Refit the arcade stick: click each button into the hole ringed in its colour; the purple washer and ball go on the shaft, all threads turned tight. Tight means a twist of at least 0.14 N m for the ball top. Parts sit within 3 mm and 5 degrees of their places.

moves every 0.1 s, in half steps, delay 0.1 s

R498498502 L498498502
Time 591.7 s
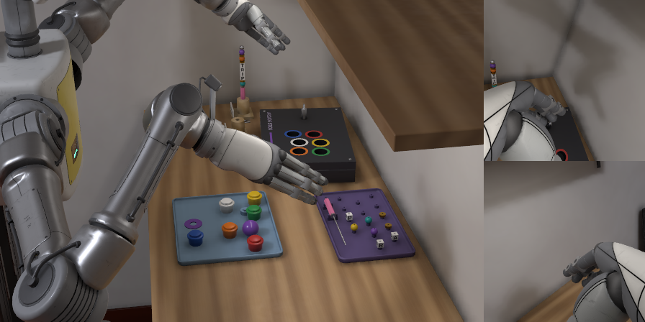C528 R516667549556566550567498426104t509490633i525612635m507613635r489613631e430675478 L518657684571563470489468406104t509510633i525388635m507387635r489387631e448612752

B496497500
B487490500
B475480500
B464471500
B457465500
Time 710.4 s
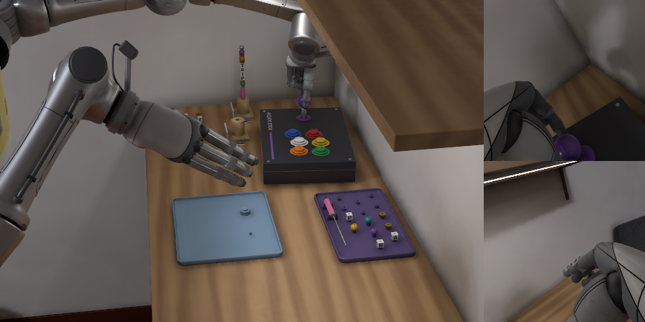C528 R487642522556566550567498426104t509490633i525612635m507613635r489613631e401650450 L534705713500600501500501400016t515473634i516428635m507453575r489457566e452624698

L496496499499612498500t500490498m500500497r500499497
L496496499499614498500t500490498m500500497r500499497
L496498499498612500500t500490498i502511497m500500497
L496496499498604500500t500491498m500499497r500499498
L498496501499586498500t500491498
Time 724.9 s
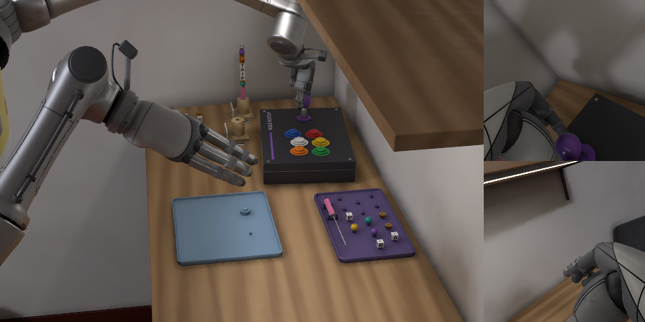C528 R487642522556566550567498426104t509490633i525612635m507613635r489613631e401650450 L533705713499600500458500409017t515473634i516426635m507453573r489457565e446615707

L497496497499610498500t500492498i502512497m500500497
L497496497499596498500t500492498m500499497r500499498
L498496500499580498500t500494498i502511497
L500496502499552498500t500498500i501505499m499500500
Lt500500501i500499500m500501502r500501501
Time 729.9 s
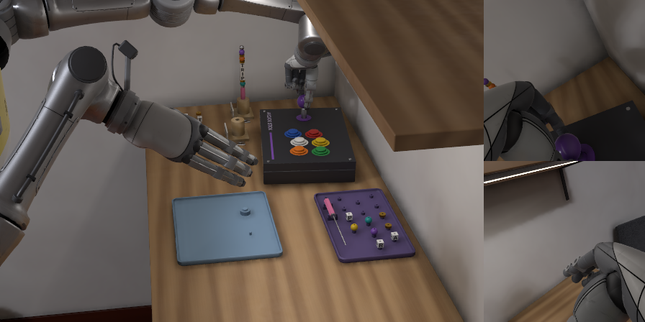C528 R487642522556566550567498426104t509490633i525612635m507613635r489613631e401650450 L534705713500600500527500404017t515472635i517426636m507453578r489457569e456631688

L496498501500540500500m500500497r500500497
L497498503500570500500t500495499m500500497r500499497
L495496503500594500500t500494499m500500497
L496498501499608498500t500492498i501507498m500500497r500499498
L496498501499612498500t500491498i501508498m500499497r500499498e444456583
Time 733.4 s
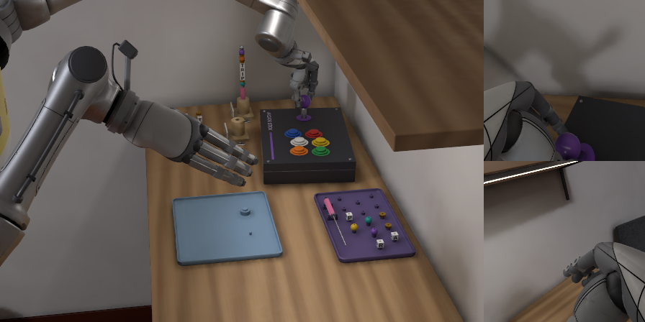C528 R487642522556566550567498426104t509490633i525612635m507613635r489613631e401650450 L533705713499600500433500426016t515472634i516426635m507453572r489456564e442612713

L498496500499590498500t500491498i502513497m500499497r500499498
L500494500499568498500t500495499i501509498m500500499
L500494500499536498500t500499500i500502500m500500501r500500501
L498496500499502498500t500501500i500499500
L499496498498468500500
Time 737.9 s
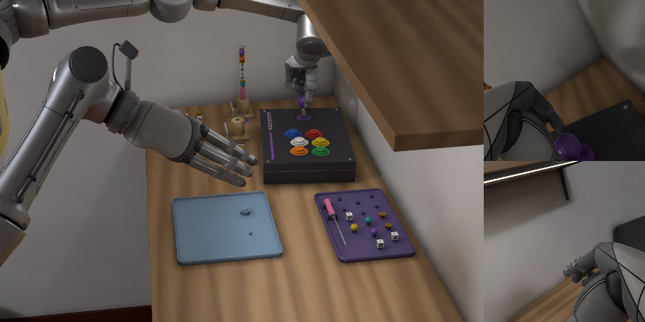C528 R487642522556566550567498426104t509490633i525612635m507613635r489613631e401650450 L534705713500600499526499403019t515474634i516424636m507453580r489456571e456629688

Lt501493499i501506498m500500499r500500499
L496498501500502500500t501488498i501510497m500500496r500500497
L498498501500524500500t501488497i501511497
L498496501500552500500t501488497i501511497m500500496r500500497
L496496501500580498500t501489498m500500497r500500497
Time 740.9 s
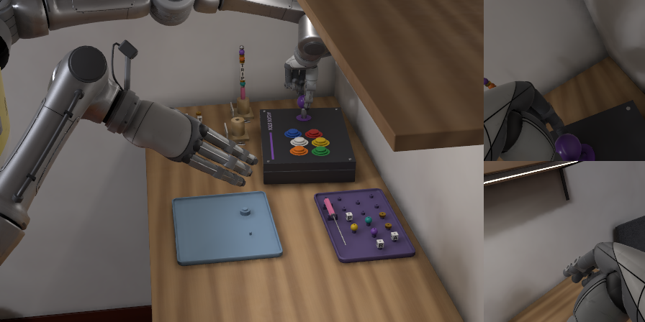C528 R487642522556566550567498426104t509490633i525612635m507613635r489613631e401650450 L534705713500600500528500404018t515474634i516426635m507453580r489456571e456630687

L498498501500546500500t500489498m500500497r500500497
L498496501500576498500t501490498m500500497r500500497
L496496501500598498500t500490498m500500497r500500497
L496496501498608500500t500489498m500500497r500500497e449436579
L496498499498612500500t500489498m500500497r500499497
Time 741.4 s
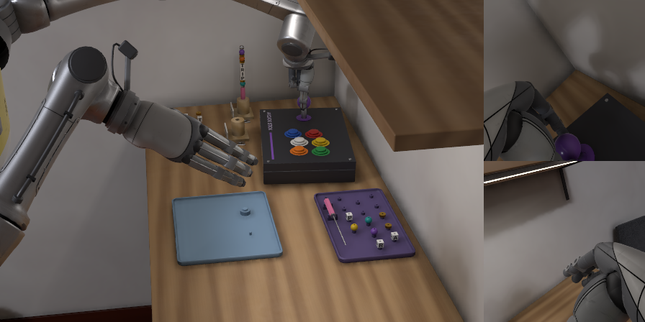C528 R487642522556566550567498426104t509490633i525612635m507613635r489613631e401650450 L534705713500600501479501402017t515473634i516427635m507453574r489456566e450616700

L498496500498612500500t500489498m500500497r500499497
L496496499498610500500t500490498m500500497r500499497
L498498500499598498500t500491498m500500497
L498496500499582498500t499492498m500499498r500499498
L500494502499554498500t500496499i501506499m500500499r500499500
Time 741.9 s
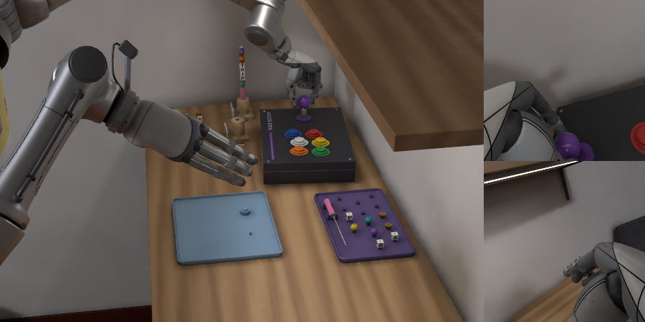C528 R487642522556566550567498426104t509490633i525612635m507613635r489613631e401650450 L533706712499600501407499462016t515471634i516425635m507453570r489455562e435613721

Lt500499500i500499500m500500502r500500501
L498496500497486497500t500499500
L496498499498456500500t500499500i500498500r500501501
L497500497500428500500t500500499
L500500500500406500500t500501500i500498500e560462417
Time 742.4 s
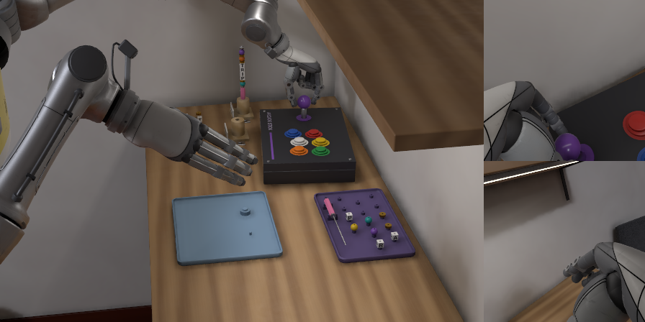C528 R487641522556566550567498426104t509490633i525612635m507613635r489613631e401650450 L533706712500600499404499472019t515473634i516424635m507452571r489455562e433616724

L501496502502394500500t499503500i500497500
L499496504503388503500i500497500
L497498503503386503500t499503500i500499500m500501503r500501503
L497498503504386501500m500501506r500501505
L495500503502396500500t501496500i501504500m499500509r500501508
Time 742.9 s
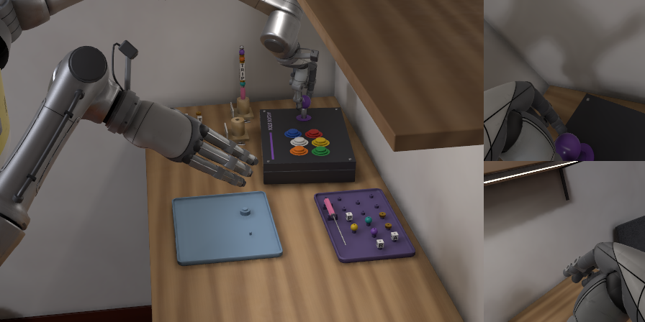C528 R487642522556566550567498426104t509490633i525612635m507613635r489613631e401650450 L534705713500600499463499407023t514475634i516420635m507453571r489456563e448613704

L496500501501412502500i501505500
L496500501501440502500r500500504
L494500499502470500500t500501500i500505500m500500501
Li500504500
Lt500499500i500501500
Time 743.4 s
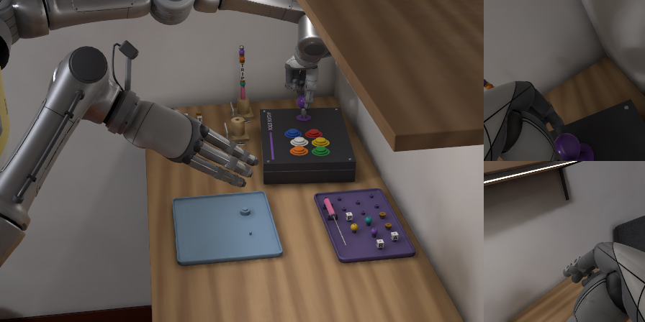C528 R487642522556566550567498426104t509490633i525612635m507613635r489613631e401650450 L534706713500600500527499404019t515473634i517424635m506453580r489457571e456630688

Lt500494499i500504499m500500499r500500499
L498498501500516500500t501489498i501508498m500500497r500500497
L498498501500540500500t501488497i501511497m500500496
L498496501500570500500t500489498r500500497
L496496501500594500500t500489498m500500497r500500497
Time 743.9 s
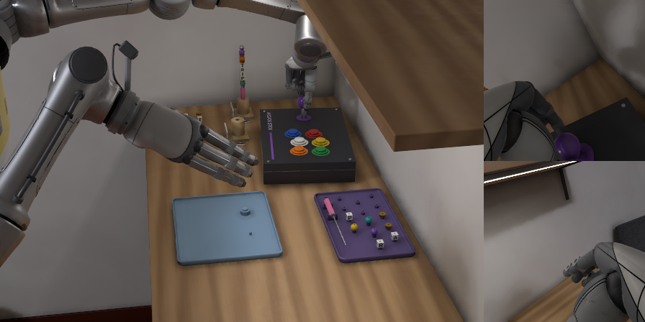C528 R487642522556566550567498426104t509490633i525612635m507613635r489613631e401650450 L534706713500600500515500401016t515472634i517426635m507453577r489457569e455625691

L496496501499606498500t500489498m500500497r500500497e453434577
L496496499499612498500t500489498m500500497r500500497
L498496500498612500500t500489498i501511498m500500497r500499497
L498496500498610500500t500490498m500500497r500499497
L498496500499602498500t500491497m500500497r500499497
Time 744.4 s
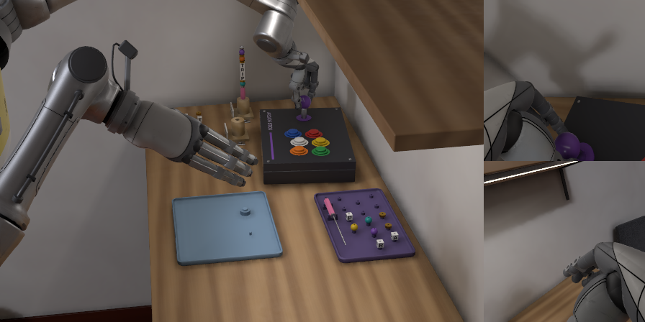C528 R487642522556566550567498426104t509490633i525612635m507613635r489613631e401650450 L533706713499600500430500428016t515471634i516426635m507453573r489456564e442610711

L498496500499586498500t500491498m500500497
L498494501499560498500t500495499i501507499m500500499
L500494502497530497500t500499500i500501500m500500502r500500501
L498496500497496497500t500499500i500499500
L498498500498462500500t500499500
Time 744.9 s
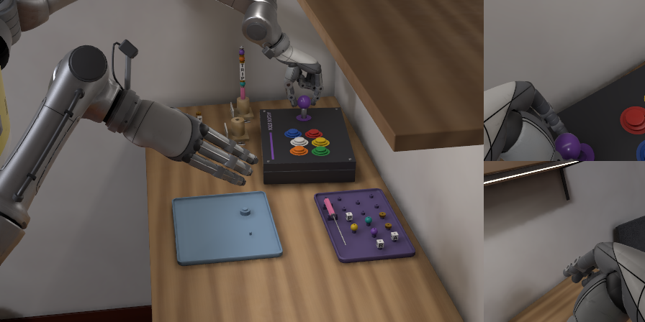C528 R487642522556566550567498426104t509490633i525612635m507613635r489613631e401650450 L533706713499600501401500485017t515472634i516426636m507453570r489455562e431619726

L499498498500434502500t500500499i500499500r500500501e545452439
L498498500500410502500t500501500i500499500
L500496502502396500500t499505500i500495500
L499496504504388501500t499505500m500500502r500501504
L500496502504386501500m500500506r500501506e563542414
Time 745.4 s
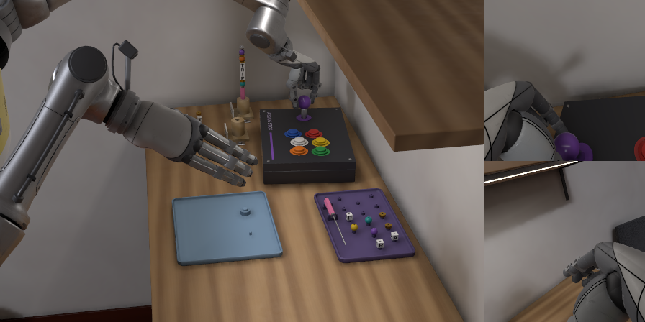C528 R487642522556566550567498426104t509490633i525612635m507613635r489613631e401650450 L533706712500600498427499432020t515474634i516422636m507453572r489455563e441610713

L498498501503386503500i501500500m500500507r500501506
L495502503501392502500t501496500i501505500m500500506r500500505
L496502501501408502500t501495500i501506499
L494500499502434500500i500506499
L494500499502466500500t500501500i500505500
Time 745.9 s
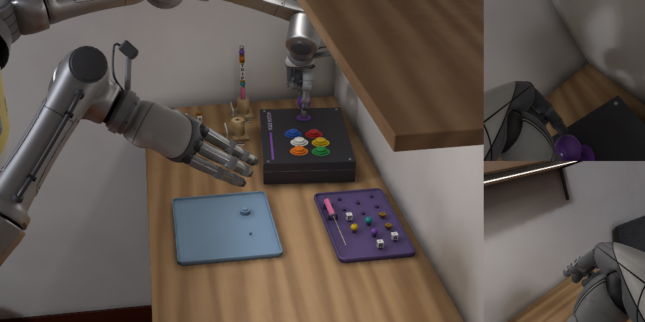C528 R487642522556566550567498426104t509490633i525612635m507613635r489613631e401650450 L534705713500600499512499401021t514475634i517423636m507453580r489456571e454624693

hold
L494498501500498500500t500499500i499500500
Lt500493499i500504499m500500499r500500498
Lt501488498i501508498m500500496r500500497
Lt501489498i502509498r500500497
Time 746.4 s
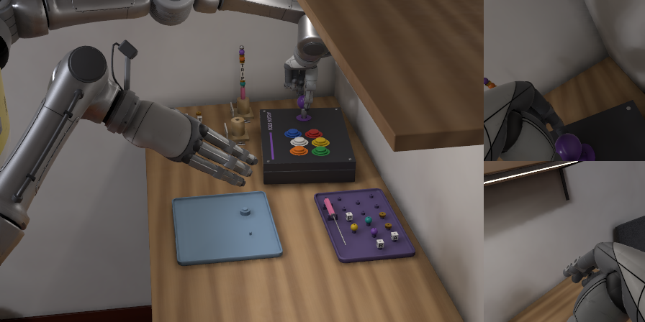C528 R487642522556566550567498426104t509490633i525612635m507613635r489613631e401650450 L533705713500600500528500404018t515474634i516426635m507453580r489456571e456630688

L498498501500510500500t501489498i502511498m500500496r500500497
L497498503500536500500t500489498i501511497m500500497r500500497
L497498503500564500500t501490498m500500497r500500497
L498498501500590500500t501489497m500500497r500500497
L498498500498606500500t501489498m500500497r500499497
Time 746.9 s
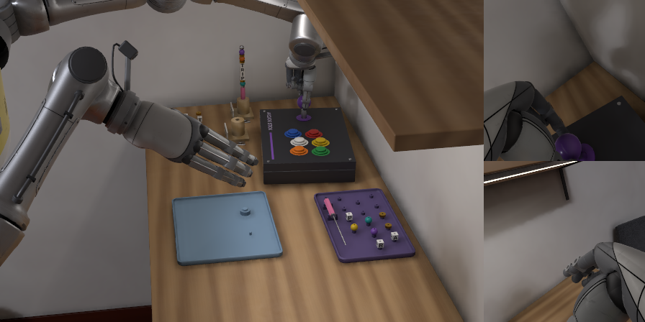C528 R487642522556566550567498426104t509490633i525612635m507613635r489613631e401650450 L534705713500600500504500400016t515472634i516427635m507453574r489456566e453622694

L498498500498612500500t501489498m500500497r500499497
L498496500499612498500t501489498m500500497r500499497
L496498499499612498500t500490498m500499497
L496498499499606498500t500490498i502511498r500499498
L495498503499590498500t500491498i502512498m500499499
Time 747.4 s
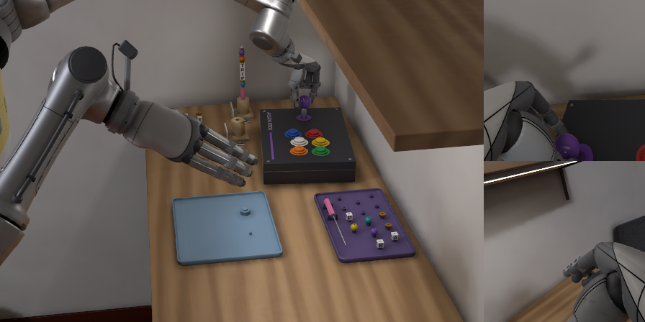C528 R487642522556566550567498426104t509490633i525612635m507613635r489613631e401650450 L534706712499600500420499440016t515471634i516426635m507453569r489455562e439612716

L497496503497566497500t500494499i502508499
L499496506499536498500t500499500i500503500r500500501
L499496506499504498500t500501500i500500499m500501501r500501501
L498498501498470500500i500499499e522478474
L498500500498440501500t500500499
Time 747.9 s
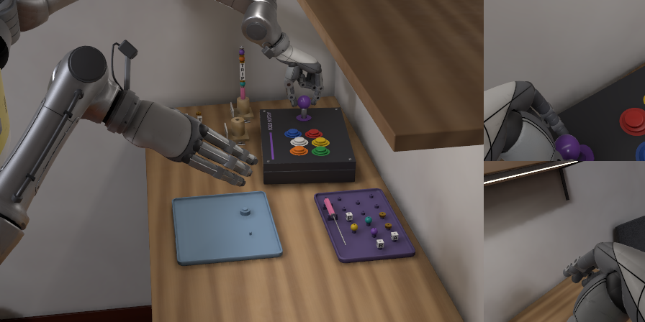C528 R487642522556566550567498426104t509490633i525612635m507613635r489613631e401650450 L534705712500600501401500483018t515473635i516426636m507452568r489455561e431619727

L498500500500414502500i500499500
L498498501502398500500t500503500i500496500
L500496502502390500500
L500496502502388500500
L498498501501386502500t500503500i500500501m500500505r500501505
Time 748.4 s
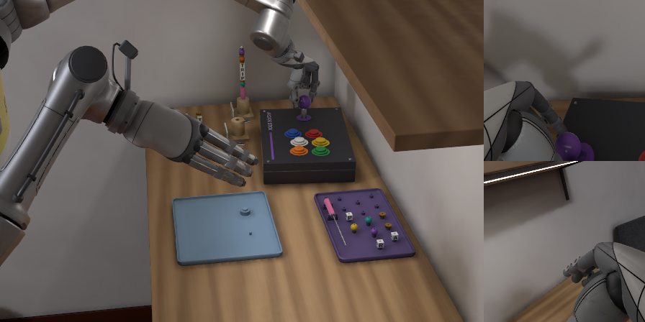C528 R487642522556566550567498426104t509490633i525612635m507613635r489613631e401650450 L533706713500600499439499421022t514475634i516421635m507453569r489455562e443611711

L496500501503390503500t500498500m500500511r500501510
L496500499501406502500t501495500i500504500r500501509
L496500499501428502500t501495500i501506500
L494500499500460502500t500501500i500506500
L494500499500484500500t500501500i500505500
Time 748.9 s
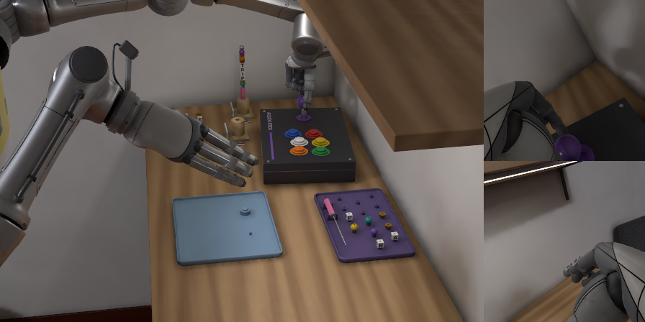C528 R487642522556566550567498426104t509490633i525612635m507613635r489613631e401650450 L534705713500600500521500402020t514474634i516423635m507453579r489457571e455627690

Lt500499500i500502500
L494500501t501493499i501506499m500500499r500500499
Lt501489498i501510498m500500497r500500497
Lt501488497i501512497m500500496
Lt501485497i502514496r500500497
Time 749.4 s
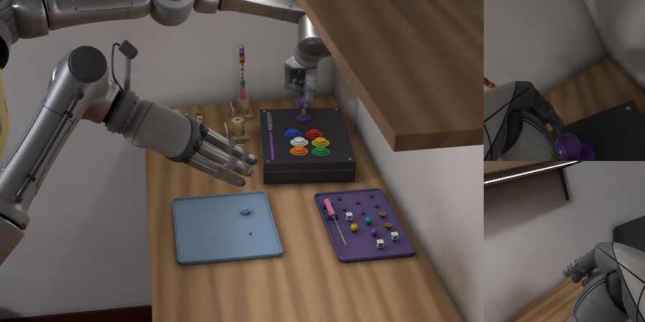C528 R487642522556566550567498426104t509490633i525612635m507613635r489613631e401650450 L534705713500600500528500404017t515473634i517426636m507453579r489456570e456630688

L496498501500502500500t502477493i503522492m500500497r500500497
Lt502476493i504524492m500500497r500500497
L496498501500502500500t502474492i503525491m500500497r500500497
L496498501500502500500t502474492m500500497r500499497
L498498501500504500500t502474492m500500497r500499497
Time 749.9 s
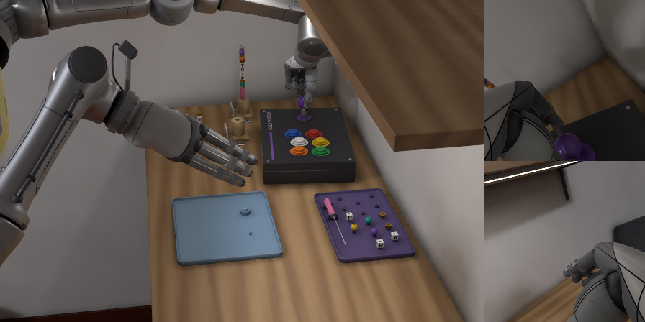C528 R487642522556566550567498426104t509490633i525612635m507613635r489613631e401650450 L533706713500600500527500404016t515472634i517427635m507453573r489456565e456630688

L496498501500506500500t502478494i504521494m500500497r500499497
L496498501500512500500t501486497i503514497m500500497r500499497
L496498501500520500500t501485496i503515496m500499498
L496498501500526500500t501484496i502517495m500499498r500499499
L496498501500528500500t501481495i503520494m500498499r500499499
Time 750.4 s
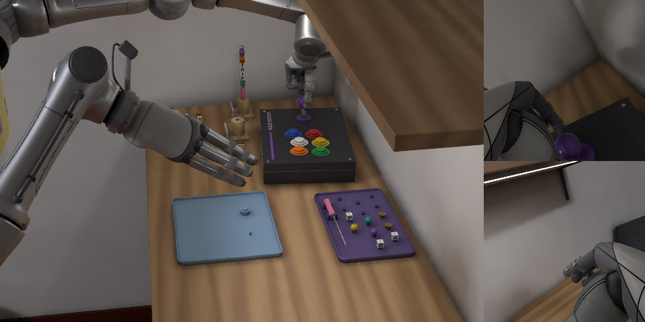C528 R487642522556566550567498426104t509490633i525612635m507613635r489613631e401650450 L534706713500600500518500402016t515472634i517427636m507453569r489455561e455626691

L496498501500528498500t501479494i503523493
L496496501500528498500t501477493i504525492e492476517
L496498501500526500500t502476492i505526491
L498498501500524500500t502476493
L498498501500522500500t501476493
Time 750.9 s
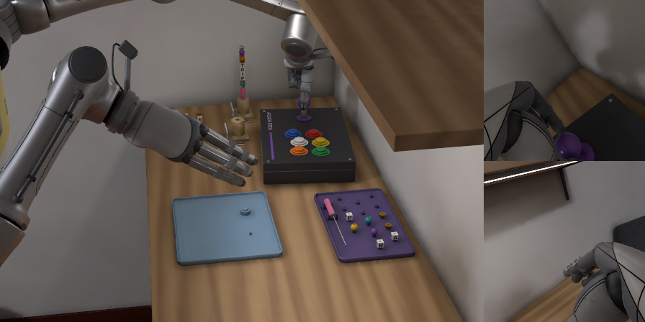C528 R487642522556566550567498426104t509490633i525612635m507613635r489613631e401650450 L533705713500600500495500400016t515471634i516427635m507451568r489454560e452619697

L500498502500518500500t501477493
Lt501477493i504526491
Lt501477493
Lt501477493
L500498502499504498500t501477493
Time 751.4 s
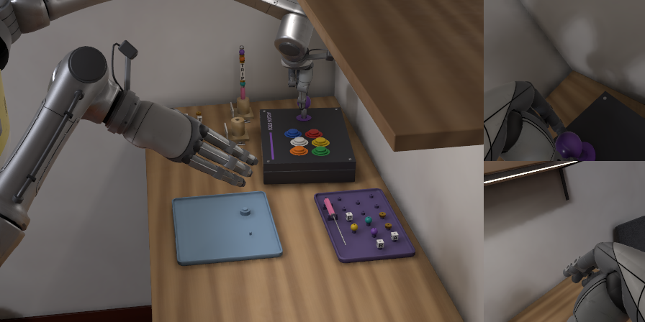C528 R487642522556566550567498426104t509490633i525612635m507613635r489613631e401650450 L533706713499600500484500401015t515470634i516427635m507451568r489454560e451617699

Lt501477493
Lt501477493
Lt500484496i503519495
Lt500495499i501506499
L500498502500504500500t500501500i500499500
L500498502500506500500
hold
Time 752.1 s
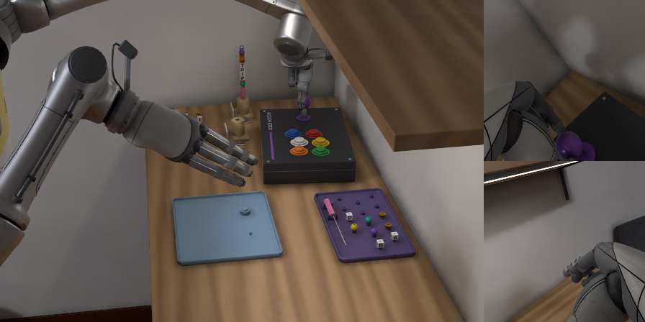C528 R487642522556566550567498426104t509490633i525612635m507613635r489613631e401650450 L533706713500600500483499401017t515471634i516425636m507451568r489454560e450617700

L500498502500504498500t500501500i500500499
Lt499503500i500497500
L498498501500502500500t499507500i501493500m500501504r500501504
Lt499509500i501492500m500501506r500501506
Lt499506500i501496500m500500506r500501507
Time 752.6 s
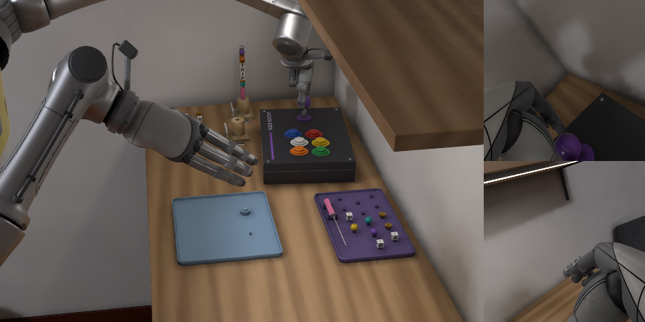C528 R487642522556566550567498426104t509490633i525612635m507613635r489613631e401650450 L534705713500600500480500402023t514475634i516421635m507451569r489454561e450616700

Li500499500m499500506r500501506
Lm499501506r500501505
Lr500501504
Lm500501503
L498496501
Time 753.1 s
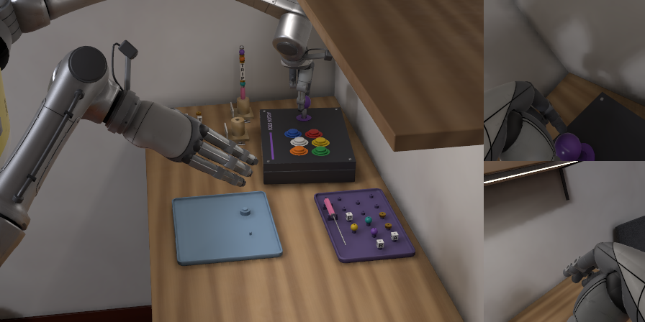C528 R487642522556566550567498426104t509490633i525612635m507613635r489613631e401650450 L533706713500600500480500402030t513481634i516417635m506453579r489456570e450616700

hold
L498498501
hold
hold
L498492501
L498480501
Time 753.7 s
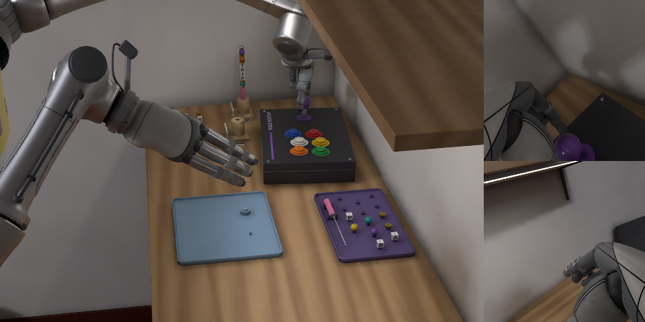C528 R487642522556566550567498426104t509490633i525612635m507613635r489613631e401650450 L534705713500600500480500402030t513481634i516417635m507453580r489456571e450616700

L498460501
L496442501
L484438498499502498500
L468444497497504493500
L454456495495508487500
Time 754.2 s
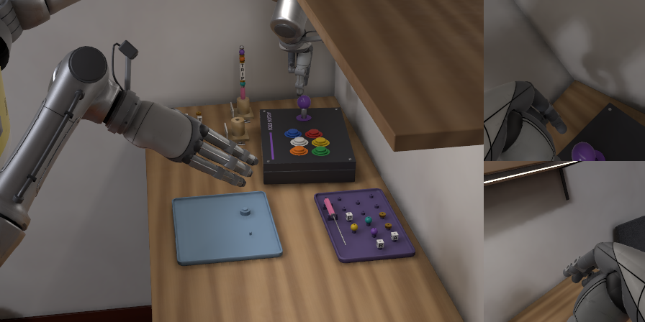C528 R487642522556566550567498426104t509490633i525612635m507613635r489613631e401650450 L532694713501600499479500402030t513481634i516417635m507453580r489456571e447609702

L448468496491514477500
L440478494488518473500
L431482494486518470500
L430482492486518470500e416478577
L430484492486518472500
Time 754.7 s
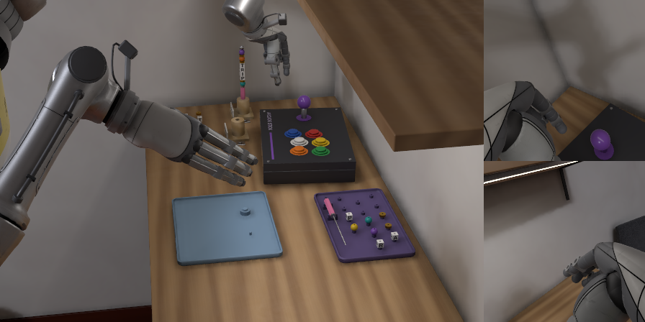C528 R487642522556566550567498426104t509490633i525612635m507613635r489613631e401650450 L518687711523597489466498406030t513481634i516417635m507453580r489456571e430594718

L440488494489516477500
L454492495491512484500
L474496496494506490500
L490498498
hold
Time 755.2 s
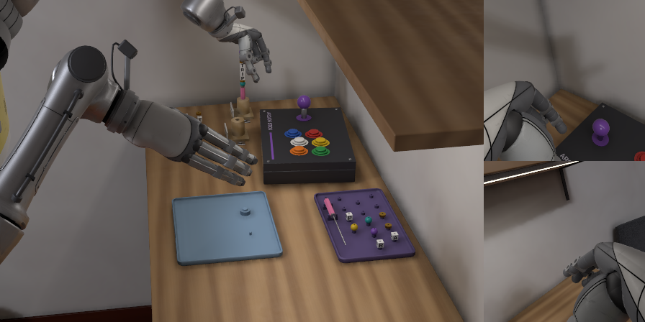C528 R487642522556566550567498426104t509490633i525612635m507613635r489613631e401650450 L507684709537590479455497411030t513481634i516417635m507453580r489456571e413592732

L498498500
hold
hold
hold
hold
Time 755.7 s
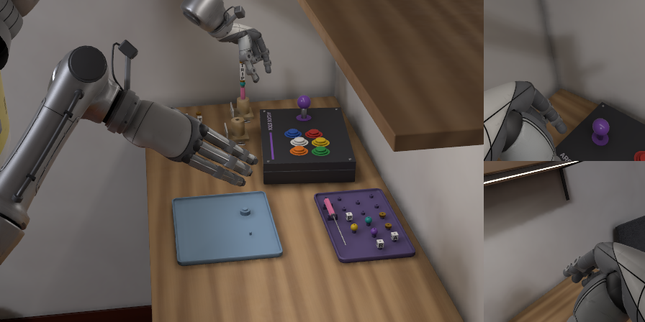C528 R487642522556566550567498426104t509490633i525612635m507613635r489613631e401650450 L507684709537591479456497410030t513481634i516417635m507453580r489456571e413592732

hold
hold
hold
hold
hold
